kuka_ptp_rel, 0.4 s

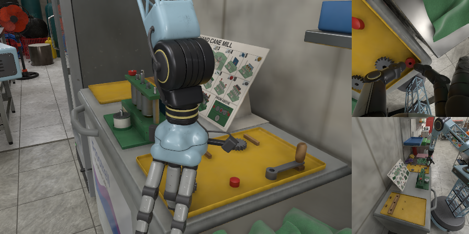R joints 47 52 -29 107 44 33 50, 282 -592 902, 0 1 -100, -91 -42 0, 18, tips 0 -23 174, 30 121 160, 0 18 175, -30 122 159. Torso joints 630. Base. Camera -67 -924 1286, 65 65 -39, 70 -71 0

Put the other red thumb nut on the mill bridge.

PTP_REL {A1 0.12, A2 0.26, A3 0.16, A4 -0.13, A5 0.13, A6 -0.14, A7 -0.08}
GRIP(0.9)
SET_thumb({thumb_x 0.0, thumb_y 1.8, thumb_z 0.3})
SET_index({index_x 0.0, index_y -0.4, index_z 0.1})
SET_middle({middle_x 0.0, middle_y -2.3, middle_z 0.5})
SET_ring({ring_x 0.0, ring_y -2.7, ring_z 2.6})
